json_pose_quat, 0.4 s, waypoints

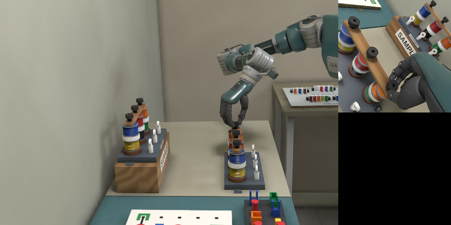R 466 -83 142, 1 1 -100, 100 -3 1, 15, tips 11 31 124, 21 62 125, 4 61 126, -13 55 122, -28 57 109. Base. Camera 1221 1090 620, -38 -87 -30, -91 42 -6
{"arm": {"position": [0.466, -0.083, 0.142], "rotation": [0.000, -0.717, -0.698, -0.004], "gripper": 0.015, "thumb": [0.011, 0.031, 0.124], "index": [0.021, 0.062, 0.125], "middle": [0.004, 0.061, 0.126], "ring": [-0.013, 0.055, 0.122], "little": [-0.028, 0.057, 0.109]}, "base": [0.000, 0.000, 0.000]}

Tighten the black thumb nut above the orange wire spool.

{"arm": {"position": [0.466, -0.084, 0.142], "rotation": [-0.001, -0.801, -0.599, -0.004], "gripper": 0.001, "thumb": [0.021, 0.056, 0.114], "index": [0.020, 0.048, 0.120], "middle": [0.004, 0.051, 0.122]}, "base": [0.000, 0.000, -0.001]}
